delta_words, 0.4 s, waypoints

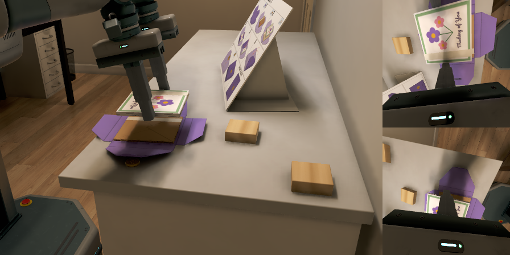R -96 320 729, 21 98 -3, -97 21 13, 0. L -73 319 892, 20 98 -2, -97 20 13, 0. Base. Camera 1224, -1 44 90, 100 2 0

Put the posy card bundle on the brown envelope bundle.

R left 10 down 35 away 15 tipaway 1 open 1 L left 15 down 35 away 10 tipnear 1 open 1 B500500500
